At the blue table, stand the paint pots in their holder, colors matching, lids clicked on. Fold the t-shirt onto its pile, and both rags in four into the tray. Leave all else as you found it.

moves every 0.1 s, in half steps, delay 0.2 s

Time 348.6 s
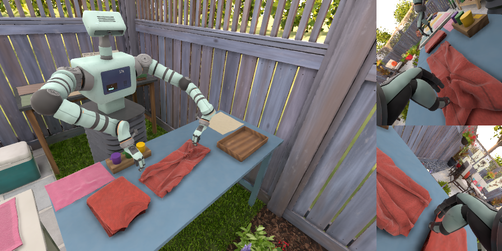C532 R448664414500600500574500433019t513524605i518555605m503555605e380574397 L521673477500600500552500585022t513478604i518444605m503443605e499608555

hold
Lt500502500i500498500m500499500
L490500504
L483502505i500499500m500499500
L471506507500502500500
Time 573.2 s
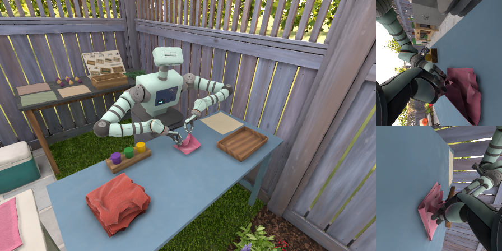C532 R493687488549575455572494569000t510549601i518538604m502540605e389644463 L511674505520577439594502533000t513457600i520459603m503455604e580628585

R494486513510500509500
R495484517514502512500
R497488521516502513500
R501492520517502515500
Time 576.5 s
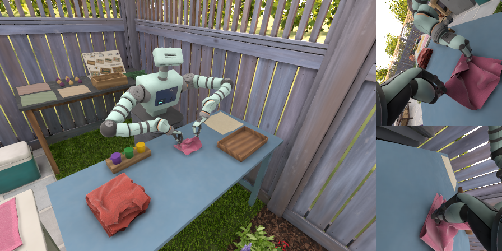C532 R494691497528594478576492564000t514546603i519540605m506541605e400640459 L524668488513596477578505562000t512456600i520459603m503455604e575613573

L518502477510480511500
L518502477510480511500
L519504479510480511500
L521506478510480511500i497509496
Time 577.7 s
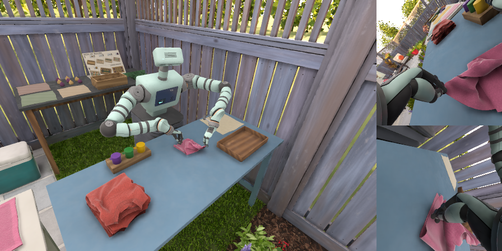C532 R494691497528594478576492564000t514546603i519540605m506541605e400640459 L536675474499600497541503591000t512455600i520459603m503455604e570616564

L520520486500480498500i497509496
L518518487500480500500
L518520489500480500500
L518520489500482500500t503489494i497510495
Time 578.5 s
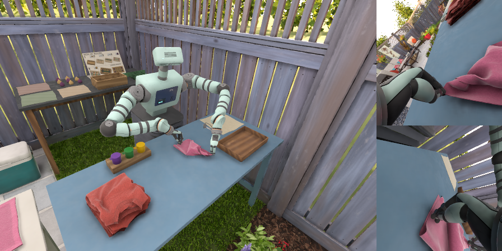C532 R494691497528594478576492564000t514546603i519540605m506541605e400640459 L545685467500600496514504599000t510456600i515459603m503454605e567618560

L502502502m501509495
hold
hold
hold
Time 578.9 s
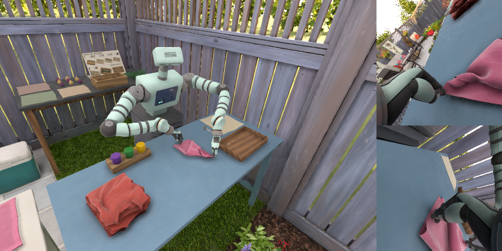C532 R494691497528594478576492564000t514546603i519540605m506541605e400640459 L547687466500600497508503600000t509455600i515459604m502454606e566619559

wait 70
R501494504500500502500
R503488504503502504500
R508480501507504505500
R510474500510506509500
R511472502510506509500
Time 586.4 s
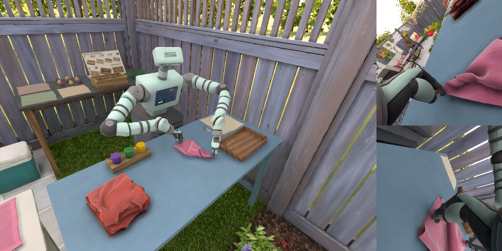C532 R494689497526594480577492563000t514546603i519540605m506541605e401639458 L547687466500600497508503600000t509455600i515460603m502454606e566619559

R511472504510506509500t499492503i499502500m497501500
R509476503509504507500t499490503i499502499
R507484503505502503500t498491503i499502500m497501501
R503492504502502502500t499491502i500502500m499501501
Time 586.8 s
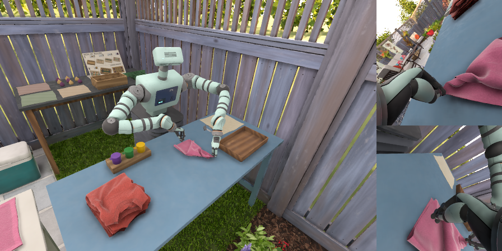C532 R496684497519597486580493559000t513546603i519541605m504541605e405635457 L547687466500600497508503600000t509455600i515460603m502454606e566619559

Rt499491502i501502501
hold
Rt499493501i501501501
Ri501501501
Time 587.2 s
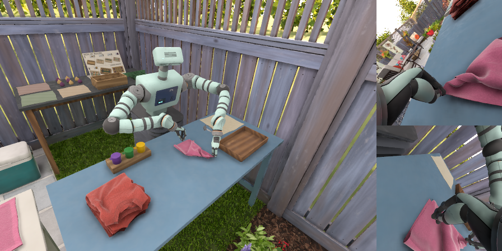C532 R497683497518598488581493558000t512545602i519541604m502541606e406634456 L547687466500600497508503600000t509455600i515460603m502454606e566619559

Rt498493501
R502496500t498494501i501501501m500501500 L502496502 B498500500
R508496497t498495501m500501500 L508496497 B496499500
R513496496i502501500 L511496494 B493498500
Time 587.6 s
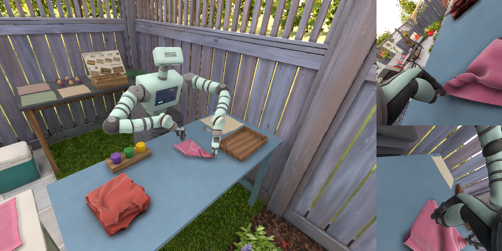C532 R497683497518598488581493558000t512544601i520540604m503540605e406634456 L547687466500600497508503600000t509455600i515460603m502454606e566619559

R517498491t497494502i502502501 L515496491 B490497500
R518498489t497495502 L519496491 B488496500
R518496489 L519496491 B487496500
R520496488 L518496489 B487497500
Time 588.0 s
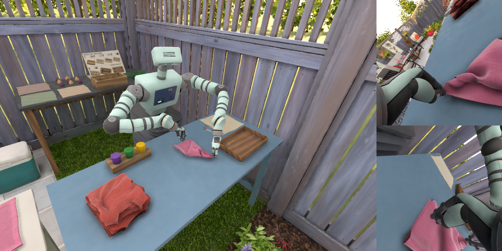C532 R497683497518598488581493558000t512543601i521540605m503540605e405634458 L547687466500600497508503600000t509455600i515460603m502454606e563620560

R520498488t496494501 L519498491 B488497500
R517498491 L519498493 B490497500
R511498494 L513496494 B493498500
R508498497t497496501 L506498497 B496499500
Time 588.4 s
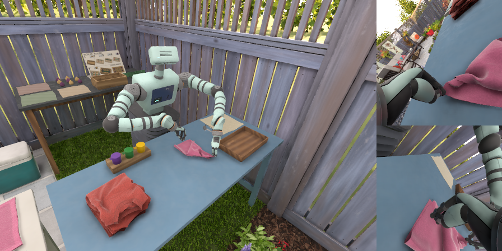C532 R497683497518598488581493558000t512543601i521541605m503540605e404634461 L547687466500600497508503600000t509455600i515460603m502454606e557623561

hold
hold
hold
hold
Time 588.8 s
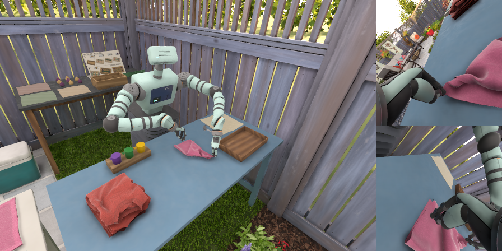C532 R497683497518598488581492558000t512543601i521541605m503540605e404635462 L547687466500600497508503600000t509455600i515460603m502454606e554624562

hold
Re506490499
Rt496496501m500501501e509468494
Re515450493
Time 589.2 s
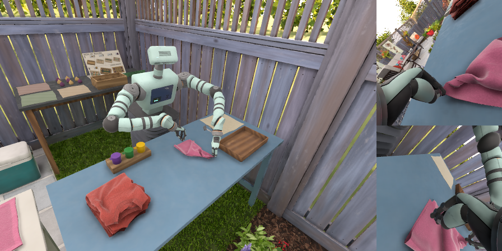C532 R497683497518598488581492558000t512543601i521541605m503540605e404635462 L547687466500600497508503600000t509455600i515460603m502454606e554624562

Re517446495
Re518446497
Re516460499
hold
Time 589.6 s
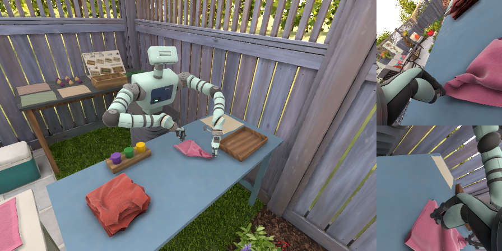C532 R497683497518598488581492558000t512543601i521541605m503540605e406625461 L547687466500600497508503600000t509455600i515460603m502454606e554624562

hold
hold
hold
R501496506500504500500i501501500
R501496508502510502500t496490502i502505501m499507501
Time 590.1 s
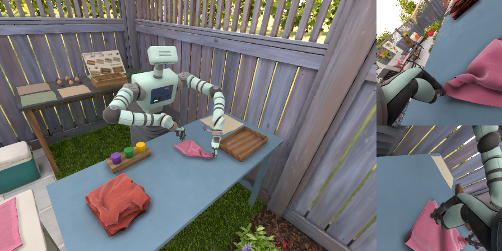C532 R497683497518598488581492558000t512543601i521541605m503540605e407620461 L547687466500600497508503600000t509455600i515460603m502454606e554624562

R502498512505520503500t496481503i502514503m499510501
R505498515505528503500t496476503i502518502m499515502
R505498517505532503500i499513500m500511500
R505498517506532501500t500491500i498510500m501510500
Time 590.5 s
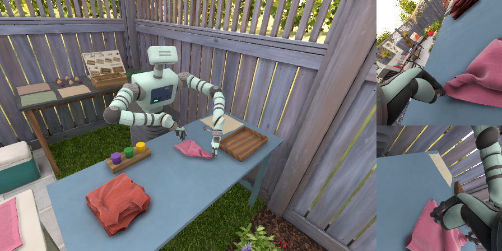C532 R497683498516598488585493551000t511537602i523545606m502544605e408621460 L547687466500600497508503600000t509455600i515460603m502454606e554624562

R505498519506534501500t501497500i497504499
R505498517507534503500t502500500i498501499
R505496517507534503500t502500501i498499499
R505496517507534503500i498499500
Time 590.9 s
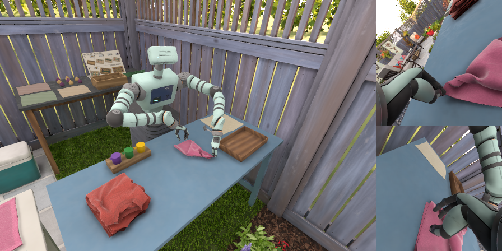C532 R498683502511599489596492528026t509520603i522560607m503557606e411626461 L547687466500600497508503600000t509455600i515460603m502454606e554624562

R505498517507534503500t502501501
R505498517507532503500
R505496517507534503500
R505496517507534503500i499500499m500500499
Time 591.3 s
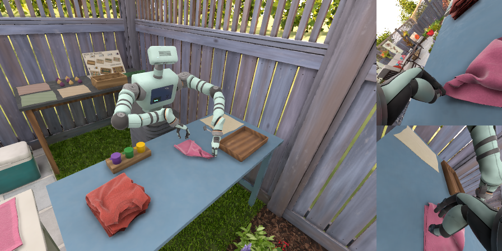C532 R500683505506600492600494503026t511520604i519559606m503558606e416630461 L547687466500600497508503600000t509455600i515460603m502454606e554624562

R505498515507534503500
R504500513505534503500t501500500e538502508
R502502514505532503500e538500510
R502502514507532503500
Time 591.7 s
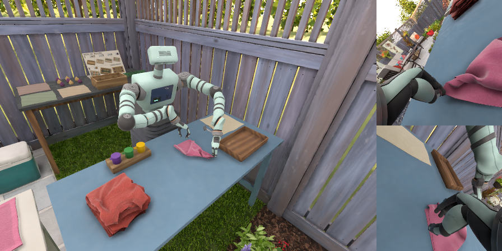C532 R501683508503600496597497477025t512520604i518558605m503558605e424632463 L547687466500600497508503600000t509455600i515460603m502454606e554624562

R500508514504534501500
R498516512500530500500
R498514511500522500500
R497508507500514500500
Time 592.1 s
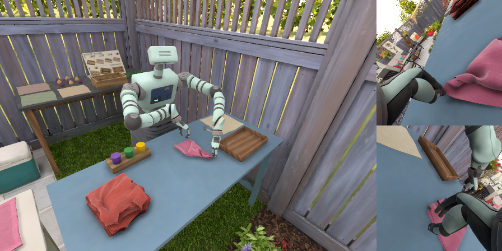C532 R501685511500600500588500453025t512520604i518558605m503558605e432633465 L547687466500600497508503600000t509455600i515460603m502454606e554624562

R496502503500508500500
hold
R498498502
hold
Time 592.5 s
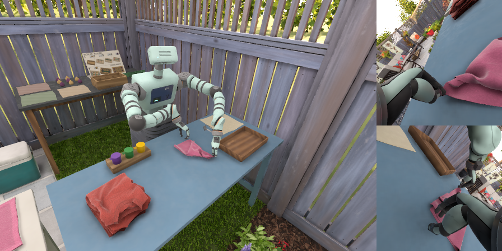C532 R501688512500600500582500443025t512520604i518558605m503558605e436635467 L547687466500600497508503600000t509455600i515460603m502454606e554624562

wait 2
R500498502500502500500
R501500504500506500500
R503504506498510500500
R504506510498514500500
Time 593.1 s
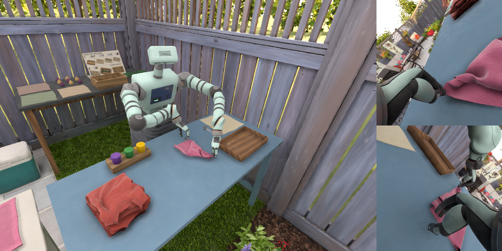C532 R501688512500600500581500442025t512520604i518558605m503558605e436635467 L547687466500600497508503600000t509455600i515460603m502454606e554624562

R504508510500516500500
R504508510500516500500
R503504506500512500500
R501502504500508500500
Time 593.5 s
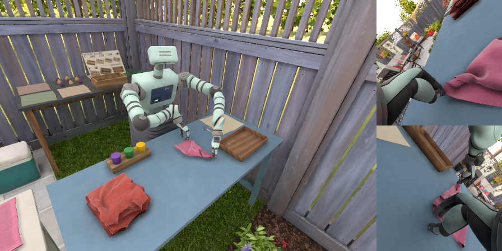C532 R502690513500600500575500433025t512520604i518558605m503558605e440636469 L547687466500600497508503600000t509455600i515460603m502454606e554624562

hold
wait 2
R500496502
R504496499
R505496495
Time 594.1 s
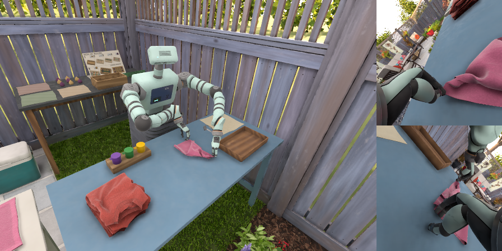C532 R503691514500600500571500430025t512520604i518558605m503558605e443637470 L547687466500600497508503600000t509455600i515460603m502454606e554624562

R507498491
R509498490
R509496490
R508496488
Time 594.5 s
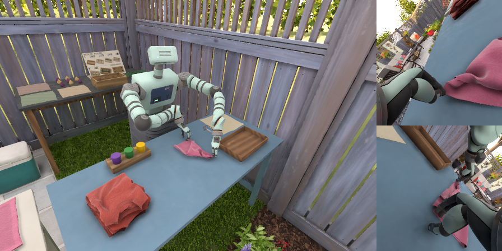C532 R504691512500600500571500430025t512520604i518558605m503558605e442637470 L547687466500600497508503600000t509455600i515460603m502454606e554624562

R510498488
R509498490
R509496490
R507496495
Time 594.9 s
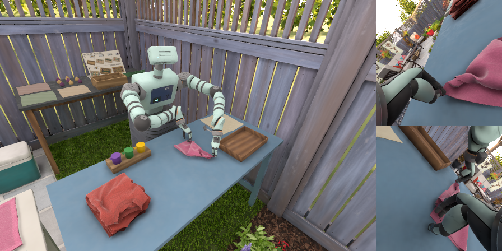C532 R506691510500600500571500430025t512520604i518558605m503558605e442637470 L547687466500600497508503600000t509455600i515460603m502454606e554624562

R504496497
hold
hold
hold
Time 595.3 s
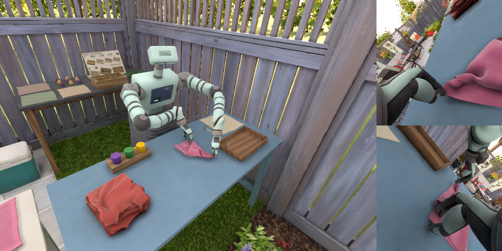C532 R508691508500600500571500430025t512520604i518558605m503558605e441637470 L547687466500600497508503600000t509455600i515460603m502454606e554624562

hold
hold
R498498500
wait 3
R498500502500504500500
R499502504500508500500
hold
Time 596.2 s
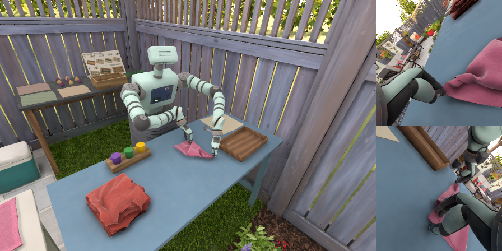C532 R508691508500600500571500430025t512520604i518558605m503558605e441637470 L547687466500600497508503600000t509455600i515460603m502454606e554624562

hold
Rm501500501
hold
Rt500503500i500498500m501498501
R500500502t500505500i500496500m500495500
Ri500496500
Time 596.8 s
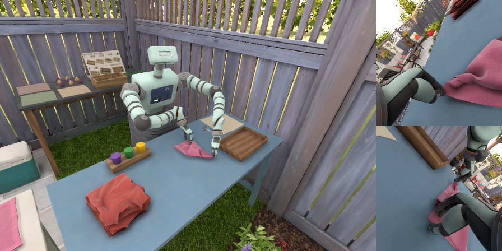C532 R508692508500600500569500427025t512520604i518558605m504558605e442637470 L547687466500600497508503600000t509455600i515460603m502454606e554624562

R500500502t500505500i500496500m500495500
R500500500t500504500i500496500m500496500
Rt500504500i500496500m500496500
Rt500504500i500496500m500496500
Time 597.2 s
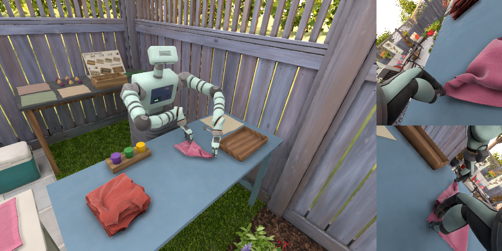C532 R508692508500600500569500427015t513526605i518553605m504553605e442637470 L547687466500600497508503600000t509455600i515460603m502454606e554624562

R500500502t500505500i500496500m500496501
R500500500t500505500i500496500m500496501
Rt500506499i500496500m500496500
Rt500506499i500495500m500495500
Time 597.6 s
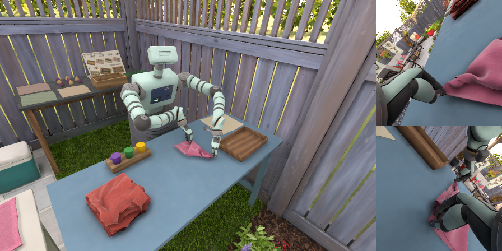C532 R509692507500600500569500427006t513530605i518549605m504549605e442637470 L547687466500600497508503600000t509455600i515460603m502454606e554624562

Rt500506500i500495500m500495500
Ri500495500m500495500
Rt500505500i500494499m500495500
Rt500506499i500494498m500495500
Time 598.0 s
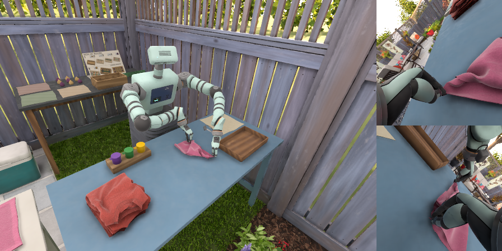C532 R509692507500600500569500427000t513534605i518544606m504544605e442637470 L547687466500600497508503600000t509455600i515460603m502454606e554624562

Rt501508498i499495498m500499499
Rt502517494i498490496m500496498
Rt503527489i497484493m501492496
Rt504528487i498482491m501491496
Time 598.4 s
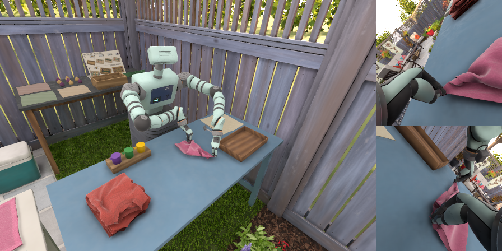C532 R509692507500600500569500427000t512536605i518542605m503541605e442637470 L547687466500600497508503600000t509455600i515460603m502454606e554624562

hold
hold
R499496504i497483491 L498494502
R499490504 L498490502
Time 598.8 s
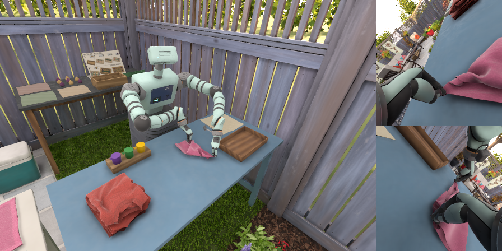C532 R509692507500600500569500427000t511540604i518540605m504539604e442637470 L547687466500600497508503600000t509455600i515460603m502454606e554624562

R501480506500498500500 L500484502500498500500
R501470508500496500500 L503478504502498500500
R501466508500494500500 L503474504502498500500
R501464508500494500500 L503470504502496500500
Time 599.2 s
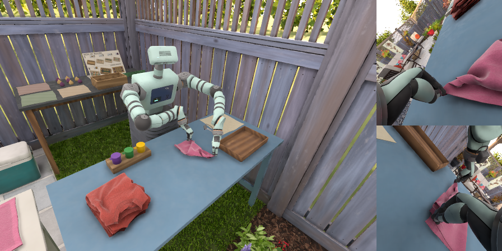C532 R509689508500600500569500428000t511541604i518540605m504539605e443636470 L547685466500600497508503600000t509455600i515460603m502454606e555623562

R501462508500496500500 L502470502
R501462508500496500500t501496500i499502500m500503500 L502472502502498500500
R501464508500496500500 L503472504502498500500
R501464508500496500500m500503501 L503472504502496500500
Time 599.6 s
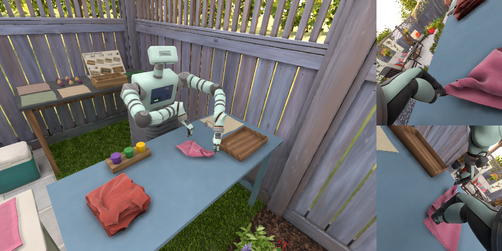C532 R510682509500600500572500431000t511541604i518540605m504539605e443631470 L548679466500600498506502600000t509455600i515460603m502454606e555620562

R501470506500496500500t501506497i500493498m500499500 L502478502
R499480504t500503499i500496499m499500501 L500486502
R499488504 L498490502
Rt500500499i499498500m499502501 L498494502
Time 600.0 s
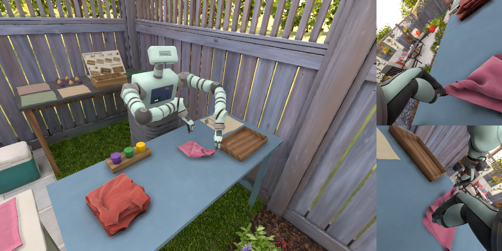C532 R510675510500600500574500433000t512538604i519543606m504540605e444626469 L549675467500600500504500600000t509455600i515460603m502454606e555617562

Rt500499500
Rt500500499
Rt500503499i500497499m500501500
hold
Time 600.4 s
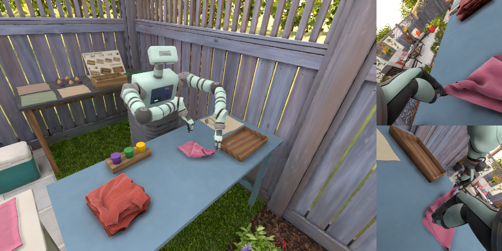C532 R510675510500600500574500433000t512537604i518543606m503541605e444625469 L549674467500600500504500600000t509455600i515460603m502454606e555617562

hold
Ri500498499
Rt500502499
L496496503
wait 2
R498496500500498500500 L497490505
Rt500498500i500501501m499503501 L495482507
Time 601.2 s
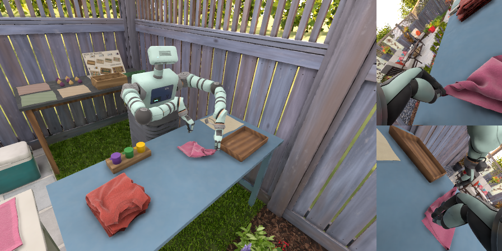C532 R510675510500600500574500433000t512538603i519543605m503541605e444625469 L549674467500600500504500600000t509455600i515460603m502454606e555617562

R496496501t500488501i501509502m500511502 L494470511
R494494501500498500500t500480501i500517501m500516501 L492460515502500500500
R494492501t500481501i500517501m500515500 L491454518
R494492499500498498500i499515500m501511499 L489452516
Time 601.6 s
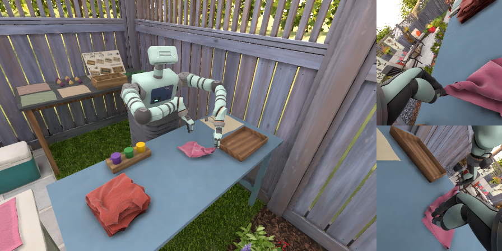C532 R510674510500600500575500434002t512533604i520547607m502547606e444625469 L548670468500600500503500600000t509455600i515460603m502454606e556614564

R492492499i499505499 L490452516e502468510
R492494499500498500500t501498500 L490452516e502470510
R494494499 L491452518
R494492501500498500500i499500499 L491452518
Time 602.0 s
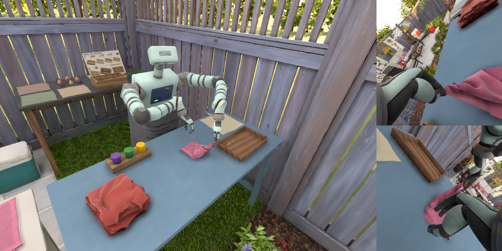C532 R509673510500600500576500435032t512517604i519562607m503561605e442625468 L547660471500600500503500600000t509455600i515460603m502454606e557607567

R494492501t501501500i499499499 L490452516
R494494499500498500500 L490450514
R494492499 L490452514
R494492499500498500500 L488452514
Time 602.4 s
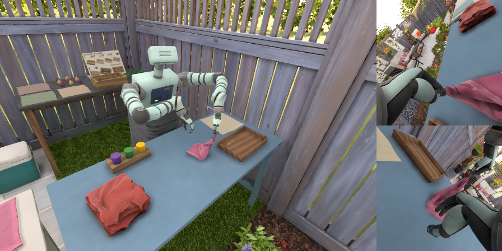C532 R508672509500600500577500436031t513517604i518561605m503561605e441625468 L545650474500600500503500600000t509455600i515460603m502454606e558601570

R494492501500496500500 L488452512
R492494501 L490450512
R492494499 L490452512
R494492499500498500500 L488452512
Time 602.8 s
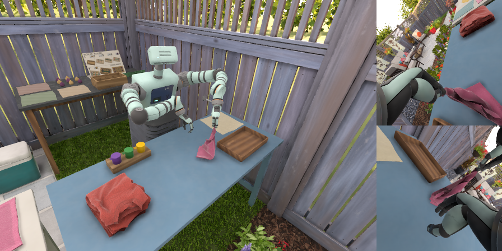C532 R506671509500600500578500438031t513518604i518561605m503561605e439624467 L543640477500600500503500600000t509455600i515460603m502454606e558596572

R494492501 L488452512
R494494501498498500500 L488450512e490476504
R494492499 L488452512e489472504
R494492499500498500500 L488452512e490478502
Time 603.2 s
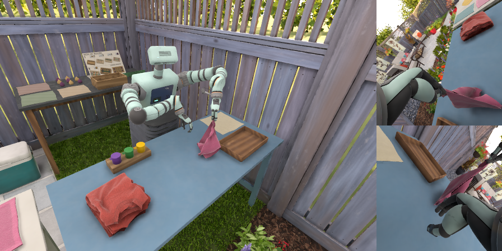C532 R505671509500600500579500439031t513518604i518561605m503561605e438624466 L541630479500600500503500600000t509455600i515460603m502454606e557591574

R494494499 L490452512
R494494501500498500500 L491456510
R494494501 L491466508
R496494501 L493478507
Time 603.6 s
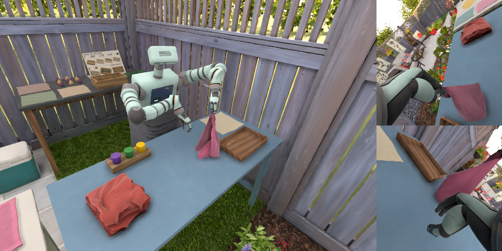C532 R504670508500600500580500440031t513518604i518561605m503561605e437623466 L539620481500600500504500600000t509455600i515460603m502454606e555585576

L497488505
hold
hold
hold
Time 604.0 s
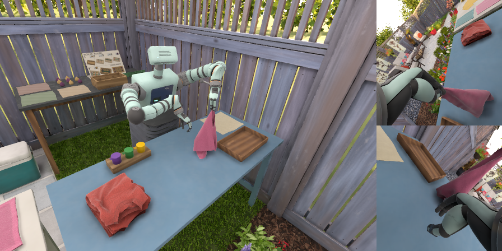C532 R504669508500600500580500440031t513518604i518561605m503561605e436623465 L538617482500600500504500600000t509455600i515460603m502454606e555583577

hold
L498496502
hold
hold
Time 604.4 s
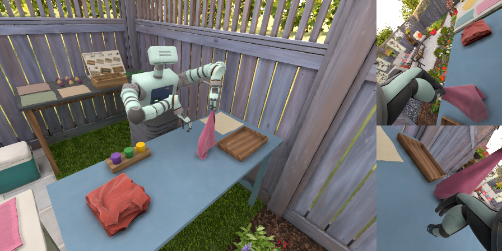C532 R504669508500600500580500440031t513518604i518561605m503561605e436623465 L538617482500600500504500600000t509455600i515460603m502454606e555583577

hold
hold
hold
hold
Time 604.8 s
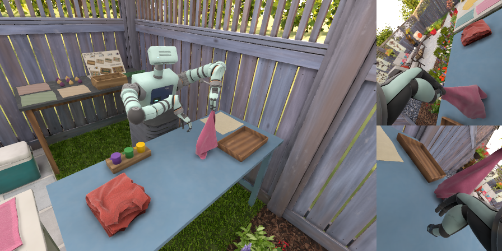C532 R504669508500600500580500440031t513518604i518561605m503561605e436623465 L538617482500600500504500600000t509455600i515460603m502454606e554583577

hold
hold
hold
hold
